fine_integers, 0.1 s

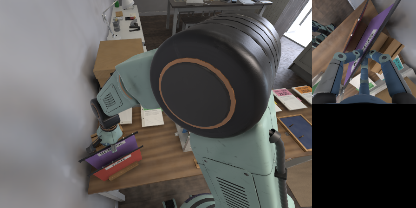R 309 356 971, -7 19 -98, 93 37 1, 0, tips 0 -10 146, 4 5 145, -6 5 143. Base. Camera 47 198 1538, 63 -10 -77, -16 -99 0
30915,35574,97083,-16607,-24581,-1800,0,0,-993,14577,407,469,14533,-579,488,14343,0,0,0

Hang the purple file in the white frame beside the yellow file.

30909,35573,98068,-16609,-24571,-1784,3137,0,1690,12726,-2524,-1526,11589,2134,-1190,11823,-6,-5,1
